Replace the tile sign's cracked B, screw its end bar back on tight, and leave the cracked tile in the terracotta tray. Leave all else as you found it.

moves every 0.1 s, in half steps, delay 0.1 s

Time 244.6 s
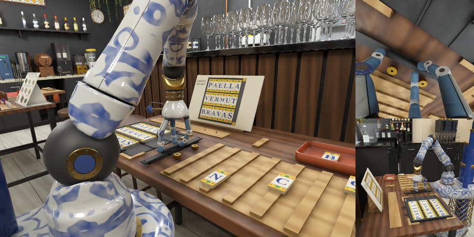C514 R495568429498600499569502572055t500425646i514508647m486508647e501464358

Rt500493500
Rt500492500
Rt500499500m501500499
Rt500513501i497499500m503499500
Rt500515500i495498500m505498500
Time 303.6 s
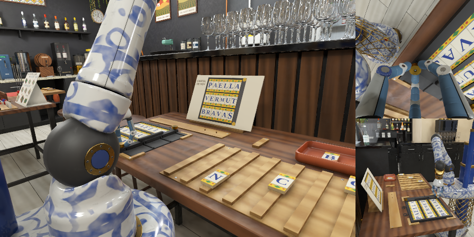C514 R446568430498600501562500578019t500483646i517507647m485510646e483462370

R504498499500546500500
R501498497500546500500m514487490
R501498497500546500500
R504498499500546500500i478497489m513486490
R503498497500546500500
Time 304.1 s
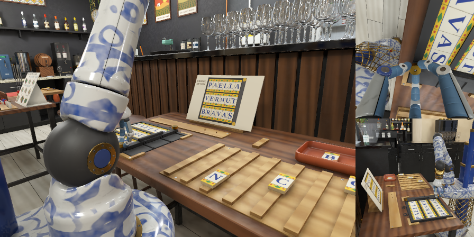C514 R446568430498600501589501546018t500484646i517506647m486511646e479460369

R503498497500546500500i477499489m512485491
R501498497498544501500
R501498497498534501500t501513493i475501489m511483491
R503498497499524498500
R503498497499518498500
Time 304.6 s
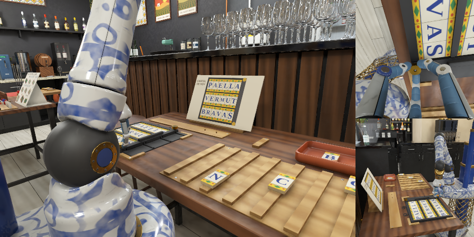C514 R446568430498600501599502510018t500484646i517504646m487512646e476459368

R503498497500516500500t501513494i474503489m510481491
R503498497500516500500
R500500500500498500500
Rt501513493i475503489m510480490
R501498497
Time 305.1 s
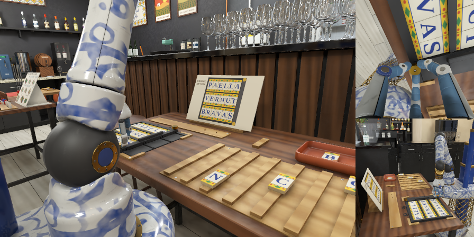C514 R446568430499600501600501500018t500484646i517505646m486512646e475459368

hold
Rt501513493m511479489
R500498500500500500500t501513494
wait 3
Rt501511495i480502492m511482491
Rt500505498i492499497m505493497
Rt500499500i501500500m499500500
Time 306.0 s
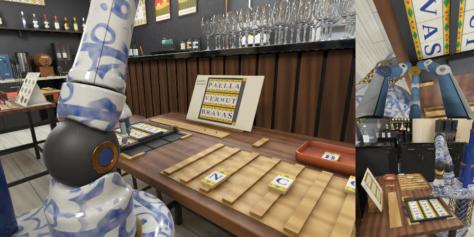C514 R446568431498600501600501503019t500484646i516505646m484511646e475459368

Rt500499500i501501500m499500500
Rt500498500i501502500m498500500
Rt500498500i501502500m498500500
Rt500496500i503504500m496501500
Rt500494500i506507500m494502500
Rt500494500i504506500m496501500
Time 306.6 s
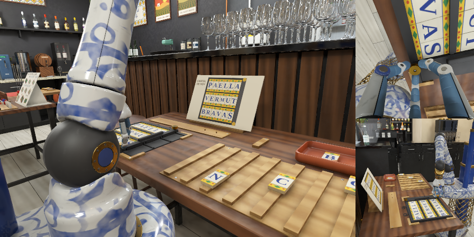C514 R446568430498600501600501503028t500479646i520508647m480513647e475459368

hold
hold
hold
R501480497t500498500i501501500m499500500
R503456495t500493500i506504500m494503500
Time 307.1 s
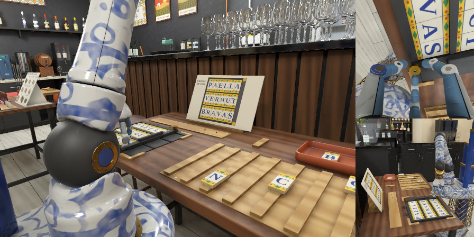C514 R446567430498600501600502503037t500474646i523513647m477513647e475459368

R510438491t500488500i510507500m489506500
R522432485t500486500i512508500m487507500
R546430471
R566432457
R576436449
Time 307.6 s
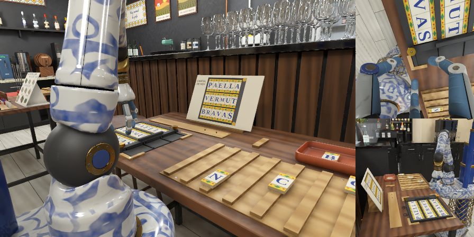C514 R453551426498600502600502503067t500458647i536521647m464520647e471453355

R578436449496502499500i501500500
R578436449
R575440452
R559452461498500501500
R542466472
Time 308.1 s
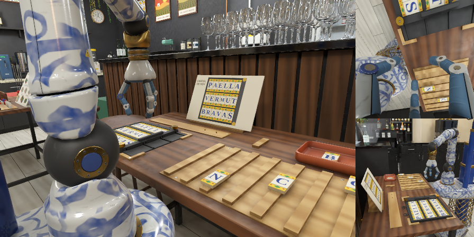C514 R474533412498600502600502502069t500457647i537521647m463521647e454450335

R522482485
hold
hold
R502500499
hold
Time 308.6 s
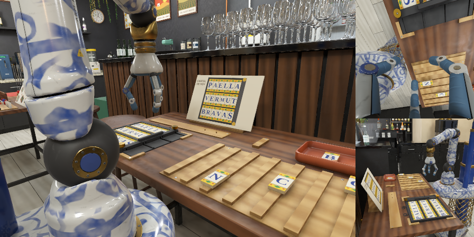C514 R477531411498600501600502502069t500457647i537521647m463521647e453450334

hold
hold
hold
hold
hold
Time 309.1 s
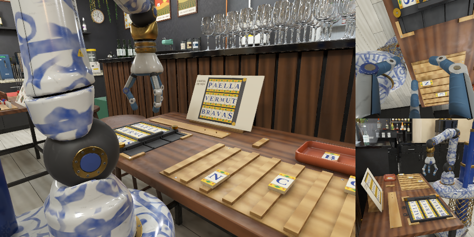C514 R477531410498600501600501502069t500457647i537521647m463521647e453450334

hold
hold
hold
hold
hold
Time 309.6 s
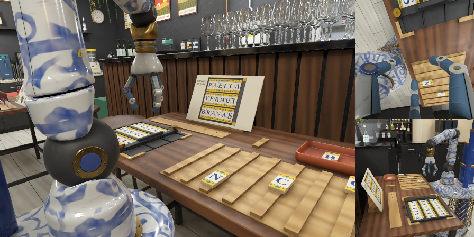C514 R477531410498600501600501502069t500457647i537521647m463521647e453450334

done
